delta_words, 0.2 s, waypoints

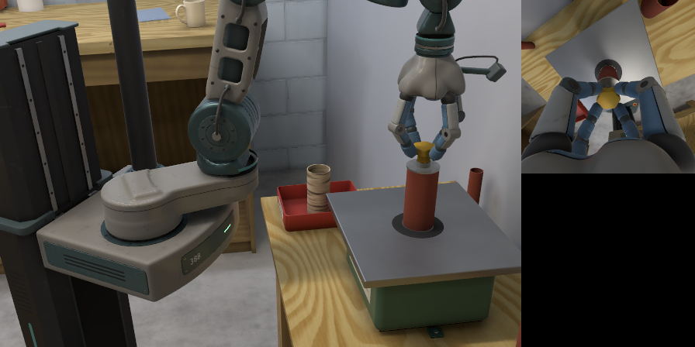R 265 403 907, 0 100 0, -92 0 -39, 36, tips 0 -27 158, 28 0 157, 0 28 157, -27 0 158. Base. Camera 712, -2 44 90, 100 4 0

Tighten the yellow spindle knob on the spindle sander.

R right 0 ccw 2 open 6t500496500i504500500m500504500r496500500 B500500500
